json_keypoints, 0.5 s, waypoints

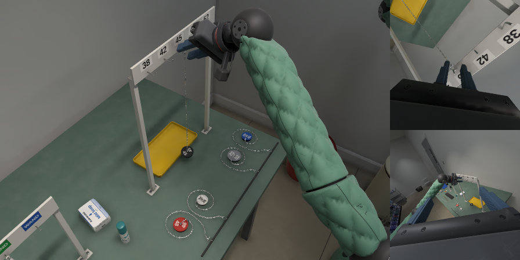R 263 -530 1505, 98 10 -19, 7 -99 -15, 110. L 788 -500 1281, 50 -66 -56, 70 -8 71, 27. Camera 979 185 1755, -20 -65 -73, -95 30 -1
{"right": {"points": [145.5, -541.5, 1527.4, 258.5, -465.9, 1514.9, 267.3, -594.1, 1495.4]}, "left": {"points": [728.0, -420.7, 1348.8, 804.0, -501.8, 1298.0, 771.3, -498.1, 1264.7]}}

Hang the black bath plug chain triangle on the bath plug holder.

{"right": {"points": [145.5, -542.0, 1527.1, 258.5, -466.5, 1514.6, 267.3, -594.7, 1495.2]}, "left": {"points": [708.3, -395.0, 1371.0, 795.8, -477.5, 1331.8, 740.1, -471.1, 1275.1]}}
